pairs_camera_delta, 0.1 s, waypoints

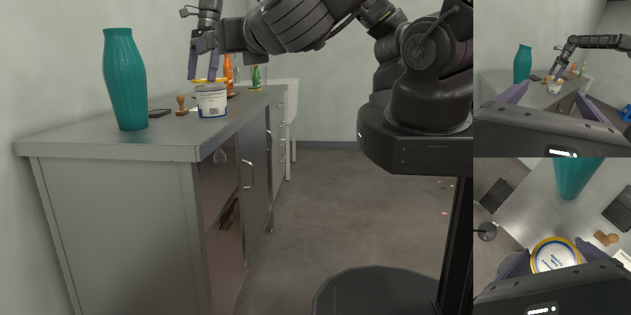R -112 -253 959, -15 98 14, -62 -20 75, 108. L -11 -219 591, -32 -21 93, 94 -20 28, 110. Camera 1092, -7 -95 -31

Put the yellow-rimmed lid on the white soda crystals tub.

R: position x=+9 y=-7 z=+22 rotation rx=-0.3 ry=-0.3 rz=-0.1 grip=-6 | L: position x=+0 y=+0 z=+0 rotation rx=-0.1 ry=+0.0 rz=+0.1
